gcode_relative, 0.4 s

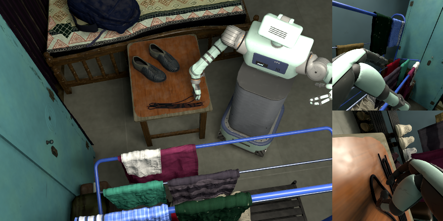R 222 -391 563, 26 -22 -94, 69 72 2, 7, tips 14 25 90, 15 53 92, 5 36 63. L 376 233 1299, 8 -87 -49, -99 -1 -14, 81, tips 13 10 103, 18 -89 104, 3 -89 105. Camera 1287 79 2578, -39 -26 -88, -45 89 -7

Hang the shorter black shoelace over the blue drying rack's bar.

T1 G91 G1 X5.0 Y3.7 Z-9.1 A-3.4 B0.6 C2.0 S6.9
